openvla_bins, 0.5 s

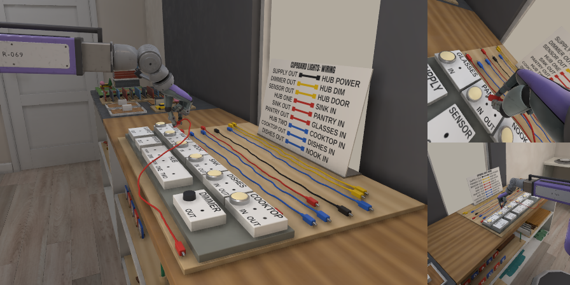R -122 -68 1105, -6 95 30, 75 -16 64, 0, tips 16 42 122, 16 63 122, 7 33 71, -8 29 64, -17 31 57. Base. Camera 1212, -1 -95 -30

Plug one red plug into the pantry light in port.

124 128 131 52 183 77 1 128 131 126 128 124 126 128 128 128 128 128 128 128 128 128 128 128 128
